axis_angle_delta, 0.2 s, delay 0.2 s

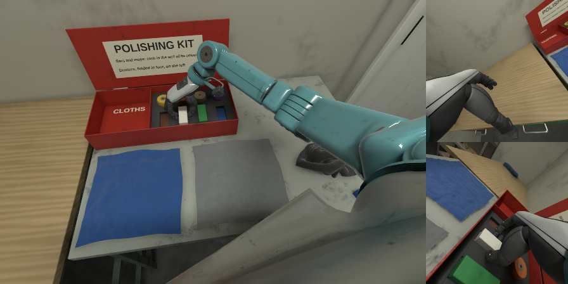R 576 -199 881, -1 1 -100, 40 92 1, 32, tips 15 22 124, 21 68 126, 4 69 125. L 334 459 1198, 0 0 -100, -100 0 0, 96, tips 15 12 123, 21 -106 124, 4 -106 125. Base. Head -31 54. Camera 117 -38 1390, 50 -30 -81, -52 -85 0

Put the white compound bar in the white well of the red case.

right position: -0.1 0.0 0.6; gripper: 3.5; thumb: 0.0 -0.3 0.0; index: 0.0 0.1 0.0; middle: 0.0 0.0 -0.1
left position: 0.0 0.0 0.0
base: 0.0 0.0 0.0
head: 0.2 0.0
